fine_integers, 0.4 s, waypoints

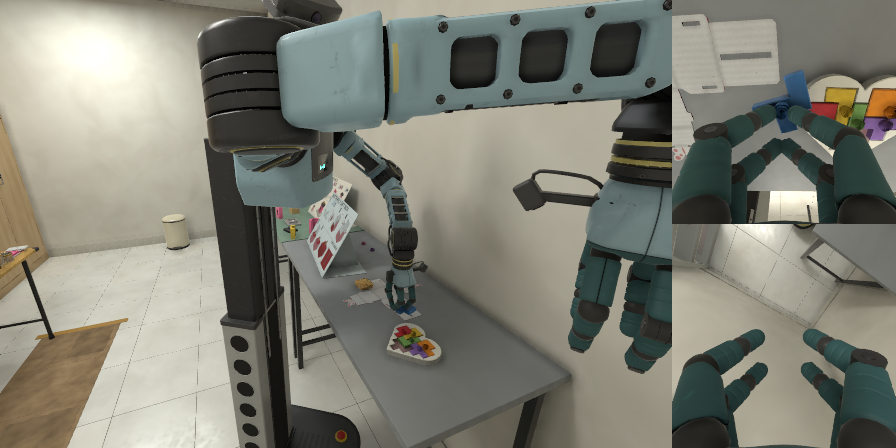R 501 -459 439, 1 0 -100, 42 91 0, 34, tips 19 -25 131, 19 25 131, -19 25 131, -19 -24 131. L 324 104 73, 0 0 -100, 58 -82 0, 9, tips 18 11 130, 19 -15 130, -19 -7 130, -19 3 130. Base. Camera 318 -732 615, -21 92 -32, 97 22 0
50095,-45938,43924,6738,30614,23,3354,1861,-2473,13056,1857,2501,13075,-1857,2482,13086,-1857,-2441,13066,32429,10419,7328,-29947,-9472,0,909,1816,1051,13017,1857,-1478,13018,-1857,-728,13043,-1857,329,13042,0,0,0

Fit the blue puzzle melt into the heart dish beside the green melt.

50086,-46000,43903,6738,30620,29,3406,1860,-2468,13060,1857,2472,13058,-1857,2457,13078,-1857,-2451,13048,31646,-756,6606,-31039,-4781,-6,0,1820,-166,12479,1857,434,12172,-1857,1185,12004,-1857,-1583,11919,1,0,-1
